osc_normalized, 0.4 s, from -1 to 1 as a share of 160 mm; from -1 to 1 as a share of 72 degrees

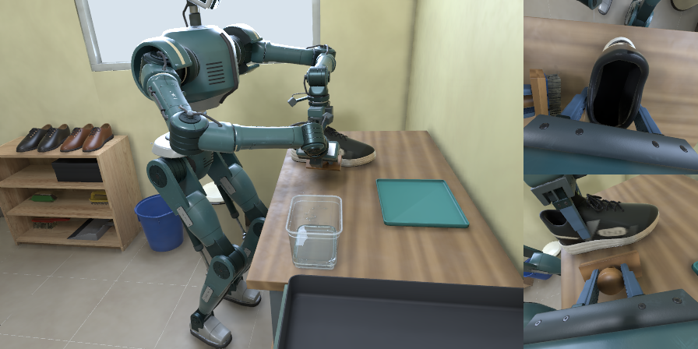R 474 -47 65, -15 78 -61, 99 16 -4, 36. L 409 88 74, 0 1 -100, -17 99 1, 70. Base. Camera 853 -1054 517, -46 78 -42, 87 48 -7

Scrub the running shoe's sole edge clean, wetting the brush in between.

[0.269, 0.292, -0.045, -0.096, -0.013, 0.004, 1.00, 0.000, 0.000, 0.000, -0.002, -0.001, 0.007, -0.10, 0.000, 0.000, 0.000]
